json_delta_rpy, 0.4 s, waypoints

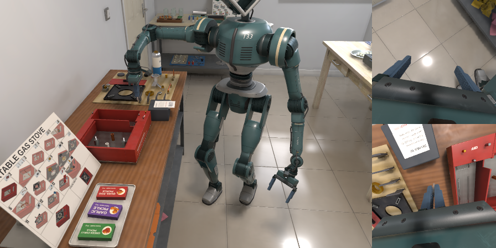R 414 -417 949, 0 0 -100, 89 45 0, 5. L 224 370 468, 51 -17 -84, -35 -94 -2, 110. Base. Camera 1419 556 1618, -71 -47 -53, -55 84 -1

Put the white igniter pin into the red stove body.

{"right": {"position": {"x": 0.0, "y": 0.1, "z": 0.1}, "grip": 0.00}, "left": {"position": {"x": -0.1, "y": 0.1, "z": -0.1}}, "base": {"forward": 94.4, "left": 9.5, "turn_left": 0.0}}
